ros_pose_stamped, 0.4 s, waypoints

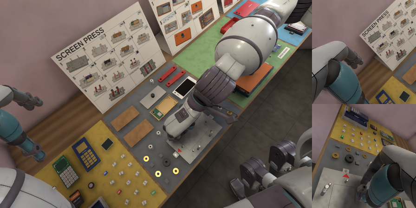R 398 441 47, 1 1 -100, 1 100 1, 3, tips 22 41 153, 24 74 155, 9 55 79. L 490 770 326, 0 0 -100, -100 0 0, 119, tips 21 14 152, 30 -130 154, 6 -130 154. Camera 238 543 648, 47 -12 -88, -43 -90 -10
right_pose: {position: {x: 0.3980, y: 0.4410, z: 0.0467}, orientation: {x: 0.004, y: 1.000, z: 0.007, w: 0.004}}
right_gripper: {position: 0.0026}
right_thumb: {thumb_x: 0.0217, thumb_y: 0.0414, thumb_z: 0.1532}
right_index: {index_x: 0.0244, index_y: 0.0741, index_z: 0.1552}
right_middle: {middle_x: 0.0087, middle_y: 0.0548, middle_z: 0.0791}
left_pose: {position: {x: 0.4901, y: 0.7705, z: 0.3259}, orientation: {x: 0.707, y: -0.707, z: 0.000, w: 0.000}}
left_gripper: {position: 0.1190}
left_thumb: {thumb_x: 0.0214, thumb_y: 0.0135, thumb_z: 0.1519}
left_index: {index_x: 0.0299, index_y: -0.1296, index_z: 0.1536}
left_middle: {middle_x: 0.0058, middle_y: -0.1301, middle_z: 0.1545}

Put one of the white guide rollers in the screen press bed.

right_pose: {position: {x: 0.3979, y: 0.4410, z: 0.0377}, orientation: {x: 0.004, y: 1.000, z: 0.007, w: 0.003}}
right_gripper: {position: 0.0000}
right_thumb: {thumb_x: 0.0226, thumb_y: 0.0510, thumb_z: 0.1509}
right_index: {index_x: 0.0258, index_y: 0.0641, index_z: 0.1523}
right_middle: {middle_x: 0.0086, middle_y: 0.0548, middle_z: 0.0790}
left_pose: {position: {x: 0.4904, y: 0.7703, z: 0.3259}, orientation: {x: 0.707, y: -0.707, z: 0.000, w: 0.000}}
